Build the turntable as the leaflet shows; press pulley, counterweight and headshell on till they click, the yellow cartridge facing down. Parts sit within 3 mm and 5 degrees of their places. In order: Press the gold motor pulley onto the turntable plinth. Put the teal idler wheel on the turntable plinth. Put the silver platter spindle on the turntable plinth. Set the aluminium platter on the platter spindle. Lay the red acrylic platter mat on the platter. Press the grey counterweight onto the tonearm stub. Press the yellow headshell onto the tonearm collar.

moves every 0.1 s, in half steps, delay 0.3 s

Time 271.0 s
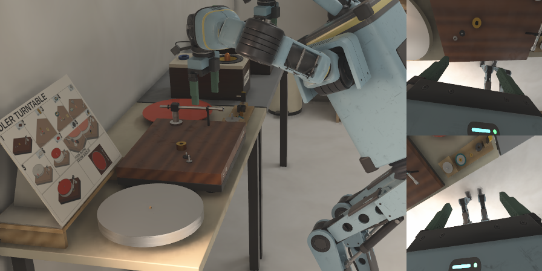C523 R551633779499600500548500588110e603593834 L496649679500600500549500587110e531590611

hold
B500501500
B501504502
B502507504
B502511505
B503515506
B504518508
B505521510
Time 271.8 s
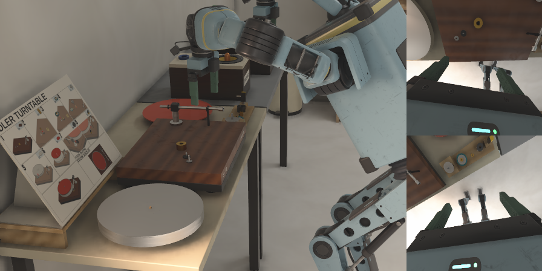C523 R549633777499600500548500588110e600593832 L495649677500600500548500588110e530590608

B505525511
B505528512
B506530513
B507531514
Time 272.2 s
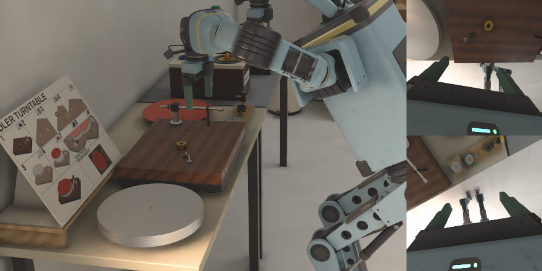C523 R542633768499600500545500589110e590593823 L490649667500600500546500589110e527590598

B507533515
B507535516
B507537516
B508538516
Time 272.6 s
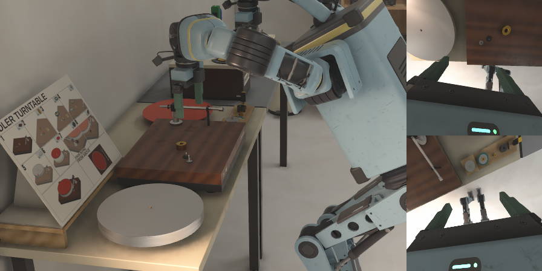C523 R530633753499600500542500591110e576593811 L483649650500600500542500591110e522590583

B508538517
B508538517
B508538517
B507538517
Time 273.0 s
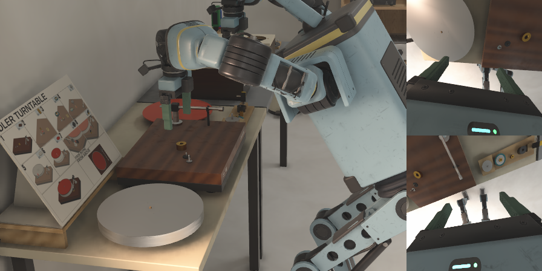C523 R516633733499600500536500593110e560593795 L474649627500600500537500593110e518590564

B507537516
B507535515
B507534515
B507532515
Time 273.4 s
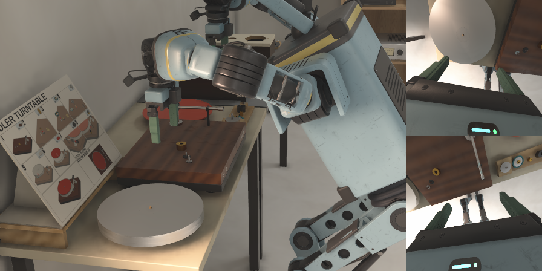C523 R505633716499600500532500595110e545593778 L469649608500600500532500595110e515590545

B506530513
B505527512
B505524511
B505521510
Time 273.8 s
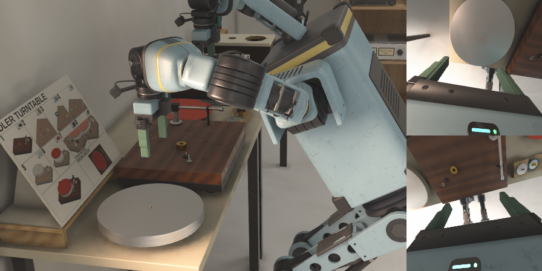C523 R495633699499600500528500596110e533593763 L463649589500600500528500596110e513590529

B504518508
B503515506
B502511505
B502508504
